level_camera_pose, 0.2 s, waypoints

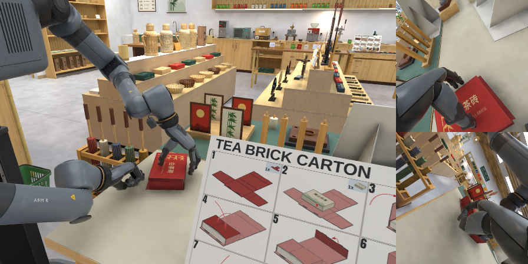R -177 467 620, 48 86 19, 22 -33 92, 0, tips 35 77 94, 29 110 121, 6 40 65, -13 38 60. L -63 422 693, -26 96 1, -96 -26 1, 82, tips 17 2 124, 28 -96 125, 6 -97 124, -17 -96 121. Base. Camera 473, 1 40 92, 100 -1 0
R456617405548586519522467592000t500500500i500500500m500500500r500500500 L484605423474596501404474501082t500500500i500500500m500500500r500500500 B500500500

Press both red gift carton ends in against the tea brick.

R455616402546587518524468592000i500501500 L485602424474596501404474501083t500501500m500501500r500501500
